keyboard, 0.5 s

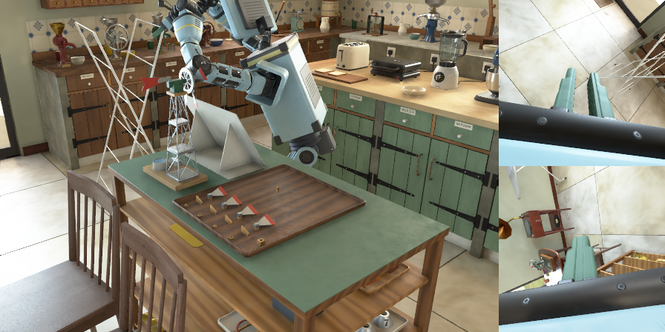R -365 335 2702, -73 65 -21, 50 72 48, 0. L -433 321 2290, -75 60 27, 20 -19 96, 17. Base. Camera 1692, 0 40 92, 100 1 0

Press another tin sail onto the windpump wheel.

B -27 25 1.6
